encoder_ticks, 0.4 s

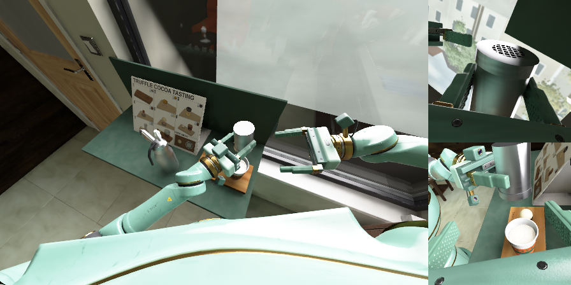R joints 61 94 -93 128 -28 42 -120, 297 -231 300, 22 92 -34, 97 -23 1, 110. L joints 13 14 -59 115 -11 -18 45, 355 -130 295, 56 -82 8, 82 55 -15, 59. Torso joints 494. Base. Head -6 55. Camera 97 -9 661, 57 -6 -82, -10 -99 0
2747,3119,994,3501,1732,2520,683,110,2196,2204,1377,3355,1924,1841,2555,59,494,0,0,2048,1980,2674

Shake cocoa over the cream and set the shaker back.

2747,3119,994,3503,1731,2518,686,110,2199,2205,1380,3371,1890,1855,2580,46,494,0,0,2048,1980,2674
